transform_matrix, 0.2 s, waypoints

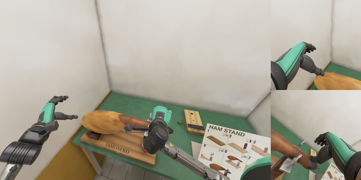R 393 -207 324, 37 -35 -86, 78 -38 49, 56, tips 15 11 124, 21 82 126, 4 82 125, -13 83 121, -28 89 109. L 491 210 389, 71 -42 -57, -70 -41 -58, 93, tips 15 7 124, 21 -100 125, 4 -101 126, -12 -101 122, -27 -99 105. Base. Head -12 36. Camera 85 -19 743, 79 -17 -59, -21 -98 0
right matrix: 0.500 0.783 0.371 0.393 0.855 -0.378 -0.354 -0.207 -0.136 0.494 -0.859 0.324; gripper: 0.056; thumb: 0.015 0.011 0.124; index: 0.021 0.082 0.126; middle: 0.004 0.082 0.125; ring: -0.013 0.083 0.121; little: -0.028 0.089 0.109
left matrix: -0.009 -0.705 0.710 0.491 -0.812 -0.409 -0.416 0.210 0.583 -0.580 -0.569 0.389; gripper: 0.093; thumb: 0.015 0.007 0.124; index: 0.021 -0.100 0.125; middle: 0.004 -0.101 0.126; ring: -0.012 -0.101 0.122; little: -0.027 -0.099 0.105
base: 0.000 0.000 0.000
head: -0.211 0.627

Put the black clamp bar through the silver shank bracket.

right matrix: 0.507 0.811 0.291 0.442 0.834 -0.378 -0.401 -0.216 -0.215 0.447 -0.868 0.341; index: 0.021 0.083 0.126; little: -0.028 0.088 0.109
left matrix: -0.009 -0.705 0.709 0.491 -0.812 -0.409 -0.417 0.210 0.584 -0.579 -0.569 0.389; ring: -0.013 -0.102 0.122; little: -0.028 -0.101 0.104
head: -0.208 0.624
